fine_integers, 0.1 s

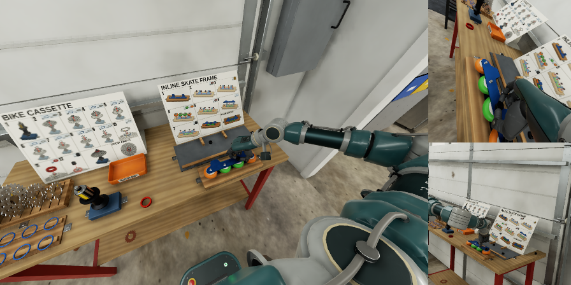R 426 -276 52, 0 -1 -100, 66 75 -1, 7, tips 18 31 106, 19 62 108, 6 45 63, -10 43 55, -22 42 51. Base. Head -23 48. Camera 124 -36 575, 62 -26 -74, -39 -92 0
42639,-27573,5160,11068,29358,-143,656,1792,3148,10619,1882,6151,10811,637,4456,6271,-1037,4311,5543,-2205,4221,5084,0,0,0,-3957,8349

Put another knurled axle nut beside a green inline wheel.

42586,-27560,5104,15341,27401,-26,0,1779,3576,10411,1982,5334,10442,637,4459,6263,-1060,4346,5526,-2164,4216,5079,-4,-2,-1,-3935,8347
